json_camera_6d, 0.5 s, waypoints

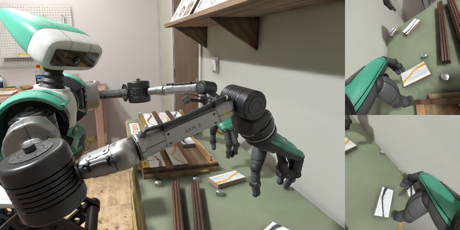R 207 147 582, 2 97 26, 88 -14 46, 64, tips 15 7 124, 24 86 125, 6 86 126, -10 40 66, -22 39 60. L 165 117 928, 2 97 26, -53 -21 82, 65, tips 15 -7 124, 24 -87 125, 6 -87 125, -10 -40 66, -21 -39 59. Base. Camera 463, -2 -97 -25
{"right": {"position": [0.207, 0.147, 0.582], "rotation": [-0.479, -0.216, 0.851, 0.877, -0.140, 0.459], "gripper": 0.064, "thumb": [0.015, 0.007, 0.124], "index": [0.024, 0.086, 0.125], "middle": [0.006, 0.086, 0.126], "ring": [-0.010, 0.040, 0.066], "little": [-0.022, 0.039, 0.060]}, "left": {"position": [0.165, 0.117, 0.928], "rotation": [-0.850, 0.152, -0.504, -0.526, -0.211, 0.824], "gripper": 0.065, "thumb": [0.015, -0.007, 0.124], "index": [0.024, -0.087, 0.125], "middle": [0.006, -0.087, 0.125], "ring": [-0.010, -0.040, 0.066], "little": [-0.021, -0.039, 0.059]}, "base": [0.000, 0.000, 0.000]}

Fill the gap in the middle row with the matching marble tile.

{"right": {"position": [0.206, 0.148, 0.582], "rotation": [-0.481, -0.215, 0.850, 0.876, -0.140, 0.461], "gripper": 0.063, "thumb": [0.015, 0.008, 0.124], "index": [0.024, 0.086, 0.125], "middle": [0.006, 0.086, 0.126], "ring": [-0.010, 0.040, 0.065], "little": [-0.021, 0.040, 0.059]}, "left": {"position": [0.177, 0.169, 0.894], "rotation": [-0.893, 0.129, -0.431, -0.450, -0.217, 0.866], "gripper": 0.066, "thumb": [0.015, -0.006, 0.124], "index": [0.024, -0.087, 0.125], "middle": [0.006, -0.087, 0.125], "ring": [-0.010, -0.040, 0.066], "little": [-0.022, -0.039, 0.059]}, "base": [0.000, 0.000, 0.000]}
